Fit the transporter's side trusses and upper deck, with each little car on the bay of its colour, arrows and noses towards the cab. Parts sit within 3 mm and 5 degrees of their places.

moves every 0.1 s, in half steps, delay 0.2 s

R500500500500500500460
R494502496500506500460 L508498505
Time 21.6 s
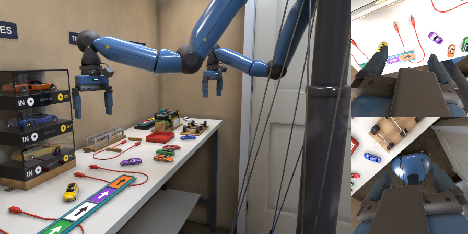C510 R546538599500600500576500564094e616504566 L431539465500600500576500564094e509493477

R483504493500516500460 L523496512500498502500
R467508486500532500460 L546492529500494504500
R446512478500552500500 L573488545502490506500
R426518469500564500500 L594484557503486508500
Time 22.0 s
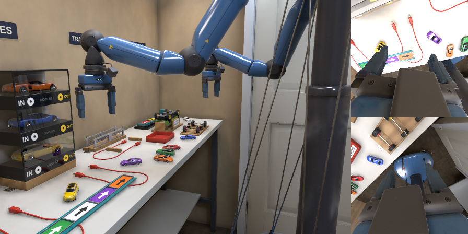C510 R544539598500600500582500557065e614503566 L435538467499600500576501565094e512495478

R409524462500570502500 L605480565503480510500
R403524459500574502500 L609478568505478512500
R401522457500574500500 L611478568505480514500
R407518460500572500500 L607480565505482512500
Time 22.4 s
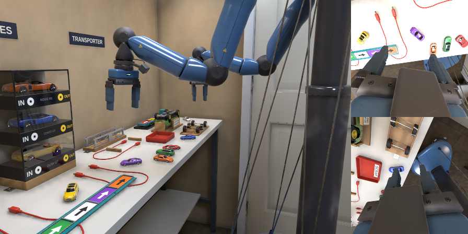C510 R526544590500600500599499512046e603499567 L456534481492600501567505574094e531504483

R419514466500568502500 L598484559505484508500
R440510474500554502500 L577488547504488504500
R463506485500538502500 L550494533
R479502493500520502500 L525498518502498500500
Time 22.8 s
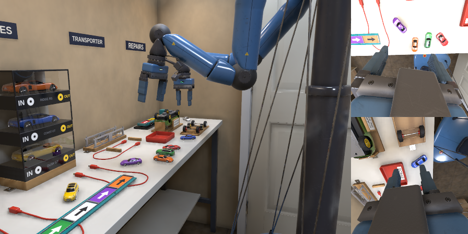C510 R508548582501600500592499460046e587490566 L478530494483599502556508582094e556508485

hold
L502500500
R500500500500500502500
hold
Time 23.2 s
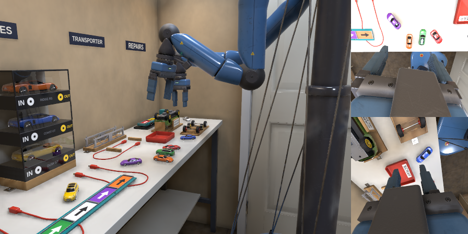C510 R504549581501600500586499449046e582486566 L483529497482598503555507584094e563508484

hold
B501503503
B502509512
B504519524
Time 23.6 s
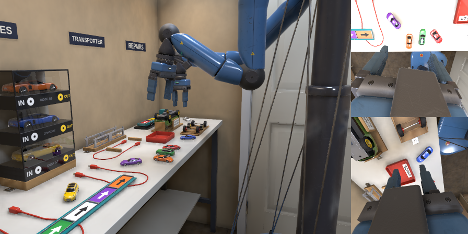C510 R503548580500600500586500449046e582486565 L483529497483598503554507584094e563508484

B506528535
B508537545
B509545555
B509551563
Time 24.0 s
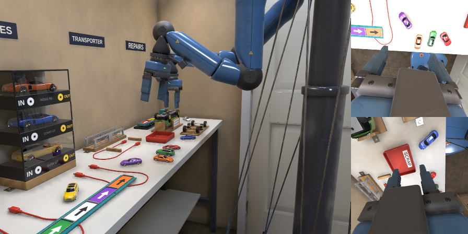C510 R487548564499600500591500458046e566486556 L474529479482598501546508589094e555508473

B509555568
B510558573
B510560576
B510560576
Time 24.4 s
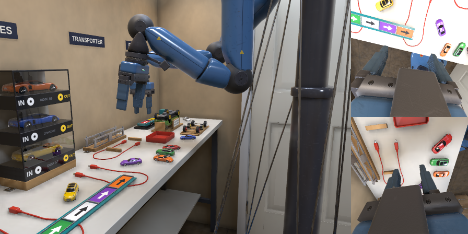C510 R459549529500600500597500475046e543486540 L462530443483598498529507595094e545508456

B510559575
B510557572
B509554567
B508548560
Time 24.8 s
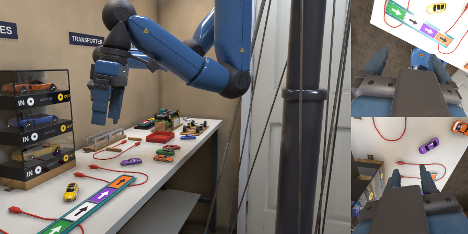C510 R433549471500600500600500501046e508486499 L458530389484598494503507600094e534508419

B508541553
B507534544
B505526533
B503516521
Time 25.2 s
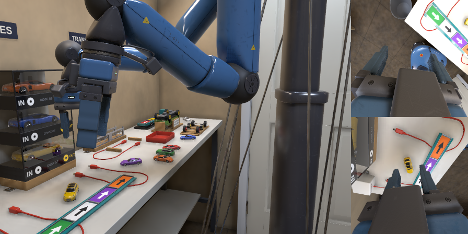C510 R424549431500600501599500517046e494486472 L463530354485598492487507599094e533508397

B502507509
hold
hold
hold
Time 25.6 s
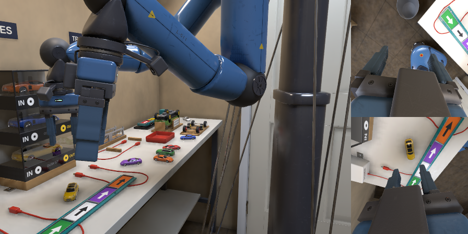C510 R424549422500600500598500521046e492486465 L465530347485598491483507598094e533508392

hold
hold
B500500500
R500506500e500506500 L500506500e500506500
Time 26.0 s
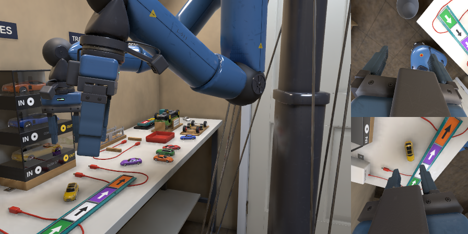C510 R424549423500600500598500521046e492486465 L465529348485598490483507598094e533508393

R500518504e500520500 L500518504e500520500
R500534504e500534500 L502532504e500534500
R500546500e500540500 L500544500e502540502
R500550498e500540500 L500552498e504540504
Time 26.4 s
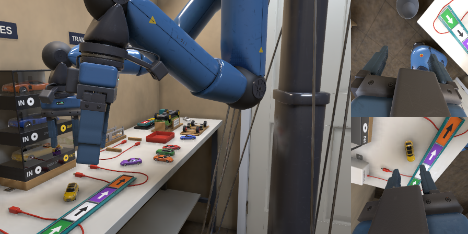C510 R424553423500600500598500521046e492490465 L466534348485598490483507598094e533512393

R500544498e500540500 L500546498e502540502
R500540498e500540500 L500540500e500540500
R500540500e500540500 L500538500e500540500
R502538502e500540500 L500538502e500540500
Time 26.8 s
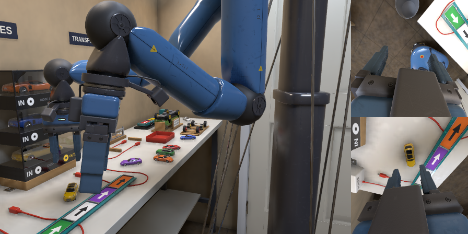C510 R424562423500600500598500521046e492497465 L465543348485598491483507598094e534519393

R500536502e500540500 L500536502e498540500
R500534500e500540500 L500534500e498540498
R500526500e500540500 L500526498e494540496
R500514500e500526500 L500514498e496526496
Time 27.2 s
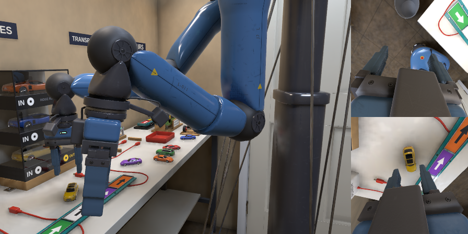C510 R424572423500600500598500521046e492508465 L465553348485598490483507598094e534530393

hold
hold
L502500502
hold
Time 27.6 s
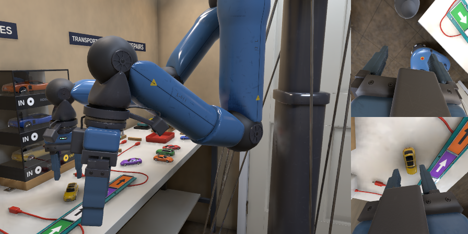C510 R424574423500600500598500521046e492511465 L465554347485598490483507598094e533533393

hold
R502510502500502500500
R504522504500504500500
R504534504
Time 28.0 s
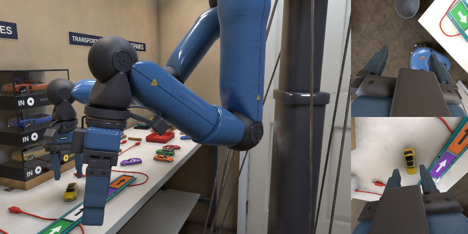C510 R424574423500600500598500521046e492511466 L465554348485598490483507598094e533533393

R502540504500502500500
R502536502500502500500
R500528500
R500520500
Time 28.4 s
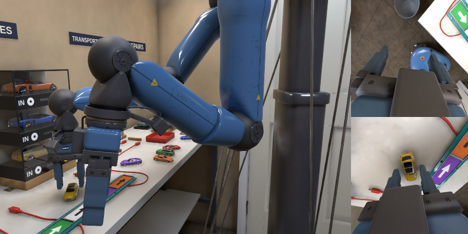C510 R424582424500600500598500518046e492511466 L465554348485598490483507598094e533533393

R500512500
hold
hold
R500500500500500500478
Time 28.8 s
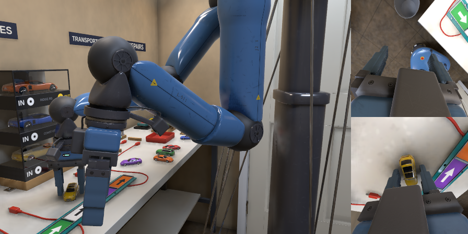C510 R424585424500600500598500518046e491511465 L465555348485598490483507598094e533533393

hold
hold
R500500500
hold
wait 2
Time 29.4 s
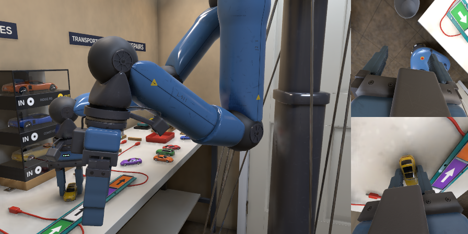C510 R424586424500600500598500518031e491510465 L465555348485598490483507598094e533533393

R500500500500500500493
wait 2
R502484504
R503464512500496500500
R508442533500490500500
R516430559500482500500
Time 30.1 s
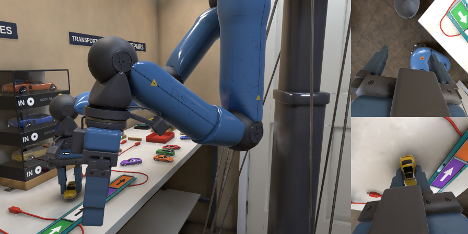C510 R424583424500600500598500519030e491511466 L465555348485598490483507598094e533533393

R524448590500470500500
R528474614502460498500
R531490622502454498500
R531498624502452500500
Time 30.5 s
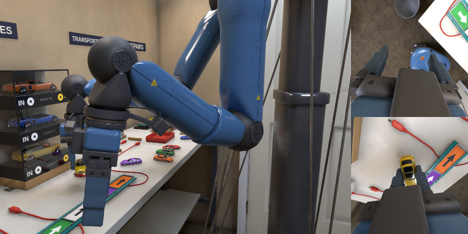C510 R428571440499600499593501536030e499519474 L465555348485598491483507598094e533533393

R531502626502450500500
R533502628502450498500
R533500626500450500500
R531500626500450500500
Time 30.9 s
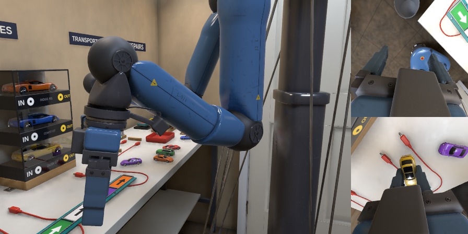C510 R435570467499600500574501567030e509527487 L465555348485598491483507598094e533533393

R531502626502450500500
R531502626504450500500
R528500616502458500500
R525500600502466500500
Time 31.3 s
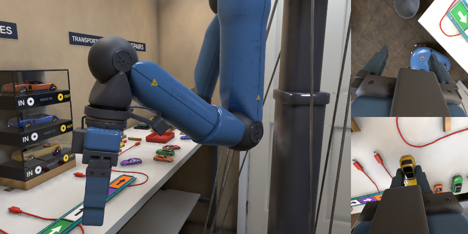C510 R442570495499600499544501590030e519530496 L465554348485598490483507598094e533533393

R517502573502476500500
R511502545502486498500
R506500522502492498500
hold
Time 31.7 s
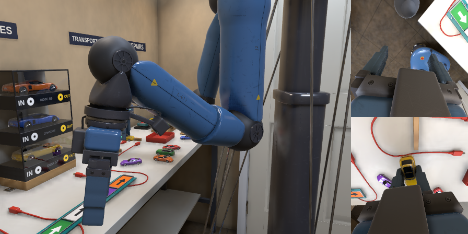C510 R446571514499600499523501597030e523531500 L465554348485598490483507598094e533533393

hold
hold
B499498501
B498494503
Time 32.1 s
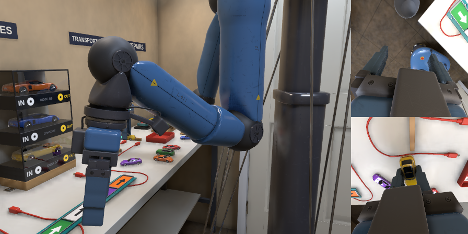C510 R447571515500600500521500598030e523531501 L465555348485598490483507598094e533533393

B495487506
B493480509
B490474511
R502500506 B489469514
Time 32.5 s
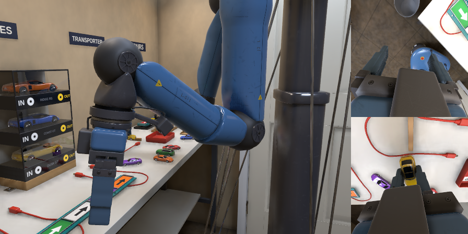C510 R447571517500600500520499598030e524531503 L468555349486599491482507598094e535533395

B487464516
B485459519
B484456520
B484454521
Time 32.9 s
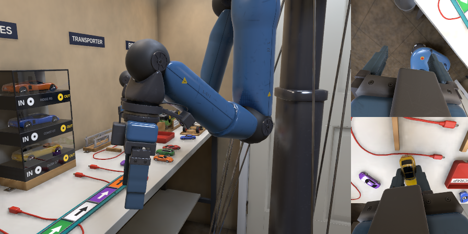C510 R451571526500600500515500599030e527531514 L479555360486598490477507597094e543533407

B483452522
B483451522
B483451522
B483452522
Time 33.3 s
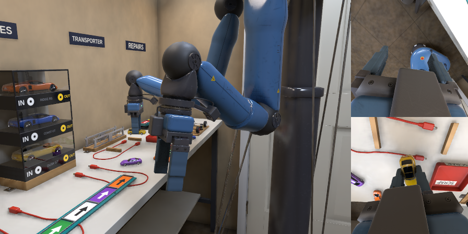C510 R455571539500600500508500600030e532531532 L495555375487598489471507595094e555533426

B483454521
B485457519
B486462518
B488466516
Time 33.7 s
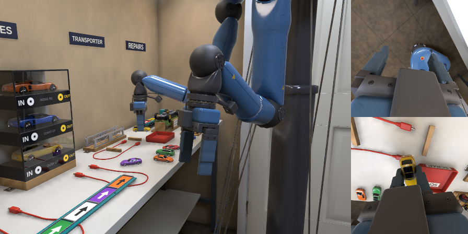C510 R459571553500600500502500600030e536531551 L509554392487598488465507593094e566533446

B489471513
B492477510
B494483508
B496490505
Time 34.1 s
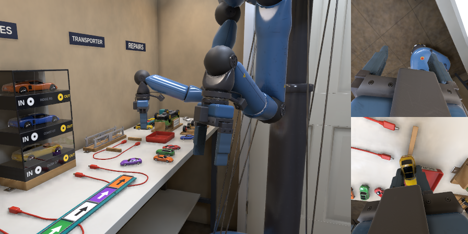C510 R461571563500600500497500600030e538531566 L519554405488598487460507591094e574533464

B498496502
hold
hold
R501492512500496500500
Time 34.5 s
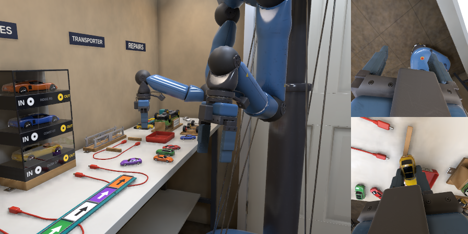C510 R461571564500600500496500600030e538531569 L520554406488598487459507591094e575533467

R500482532500490500500
R500468560500482506500
R498452584503476512500
R497444604505466516500
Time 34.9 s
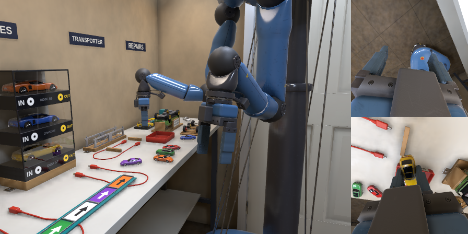C510 R461568569500600500491500600030e538531569 L520555406488598487459507591094e575533466

R496442617509458517500
R497452621513456513500
R497468625514454505500
R499488624512454497500
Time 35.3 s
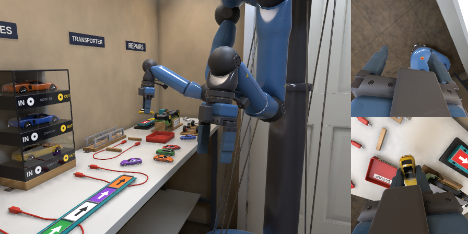C510 R460556592487599502464493593030e539531574 L520555406488598487459507591094e575533467

R501504622509454491500
R505520620503454484500
R506536620496454478500
R505548620497454482500
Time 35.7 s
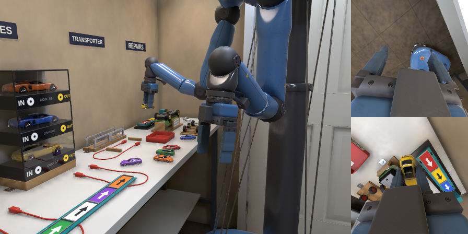C510 R460555619489599504434490574030e533529582 L520555406488598487459507591094e575533467

R502554618497456490500
R502550610500462496500
R501540594502470500500
R501526566502480500500
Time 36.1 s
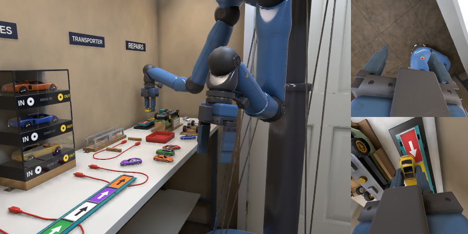C510 R461565645500600499412501548030e524523596 L520555406488598487459507591094e575533467

R501516540502488500500
R499508518
hold
R500498498500500500500
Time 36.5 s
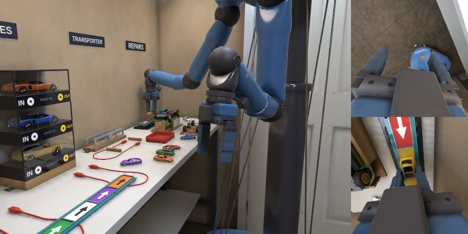C510 R461571659500600500407500536030e520517605 L520554406488598487459507591094e575533467

hold
R500502498
R502512496
R503524492
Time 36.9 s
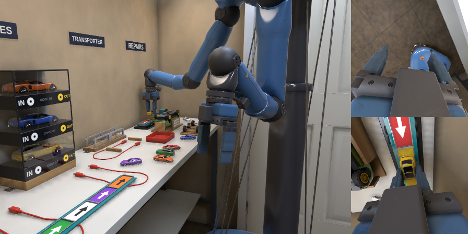C510 R461570658500600500407500536030e520517605 L520555406488598487459507591094e575533466

R504528494
R500528498
R500520500
R500512500
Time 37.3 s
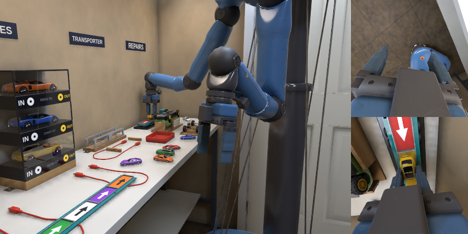C510 R462576657500600500407500536030e521518604 L520555406488598487459507591094e575533467

hold
hold
R500500500500500500516
hold
hold
